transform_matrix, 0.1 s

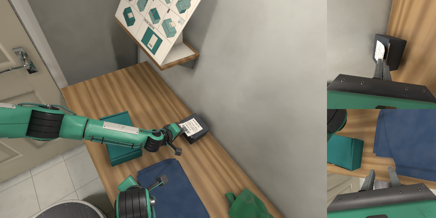R 487 -78 147, 21 26 -94, 12 -96 -24, 36. L 819 11 100, 90 -6 -44, -43 5 -90, 0. Base. Camera 427 -172 803, 45 39 -81, 77 -62 13
right matrix: 0.971 0.117 0.210 0.487 0.060 -0.964 0.259 -0.078 0.232 -0.239 -0.943 0.147; gripper: 0.036
left matrix: -0.079 -0.433 0.898 0.819 -0.997 0.053 -0.062 0.011 -0.020 -0.900 -0.436 0.100; gripper: 0.000
base: 0.000 0.000 0.000

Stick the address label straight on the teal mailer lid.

right matrix: 0.971 0.117 0.210 0.487 0.060 -0.964 0.258 -0.078 0.233 -0.238 -0.943 0.148
left matrix: -0.079 -0.435 0.897 0.801 -0.997 0.054 -0.062 0.016 -0.021 -0.899 -0.438 0.136
